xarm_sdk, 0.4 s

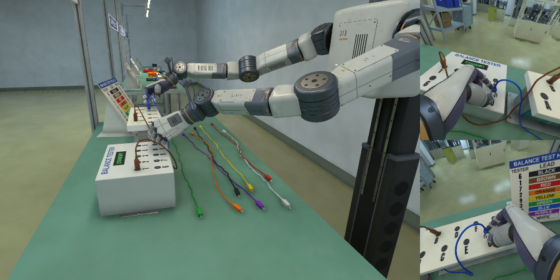R 766 -448 189, 31 63 -71, 86 -50 -6, 1, tips 14 35 124, 16 56 126, 6 45 63, -10 42 56, -22 42 51. L 757 -111 137, 36 -60 -71, -87 -50 -2, 0, tips 17 -36 124, 17 -58 125, 6 -45 63, -10 -43 56, -22 -41 51. Camera 781 760 421, -22 -92 -33, -97 24 0
right.set_servo_cartesian([766.5, -448.0, 188.9, -175.4, -44.3, 56.7])
right.set_gripper_position(7)
right.move_thumb(14.0, 34.7, 124.4)
right.move_index(16.0, 55.8, 125.7)
right.move_middle(6.4, 45.1, 63.0)
right.move_ring(-10.0, 42.0, 56.2)
right.move_little(-22.0, 42.1, 51.0)
left.set_servo_cartesian([756.8, -111.3, 136.9, -178.5, -44.5, -61.2])
left.set_gripper_position(1)
left.move_thumb(17.4, -36.0, 124.1)
left.move_index(17.2, -57.6, 125.2)
left.move_middle(6.4, -44.7, 62.7)
left.move_ring(-9.8, -42.9, 55.8)
left.move_little(-21.7, -41.5, 50.9)

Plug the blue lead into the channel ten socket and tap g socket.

right.set_servo_cartesian([767.2, -447.5, 172.7, -175.1, -44.1, 56.6])
right.set_gripper_position(5)
right.move_thumb(19.1, 63.7, 111.9)
right.move_index(21.0, 28.2, 112.1)
right.move_middle(6.4, 45.1, 63.2)
right.move_ring(-10.0, 42.6, 56.2)
right.move_little(-21.6, 42.1, 50.8)
left.set_servo_cartesian([756.9, -111.7, 122.9, -178.7, -44.4, -61.0])
left.set_gripper_position(0)
left.move_thumb(19.6, -62.6, 112.1)
left.move_index(21.2, -31.6, 113.2)
left.move_middle(6.4, -44.8, 62.6)
left.move_ring(-10.0, -43.2, 55.6)
left.move_little(-21.4, -41.5, 50.9)
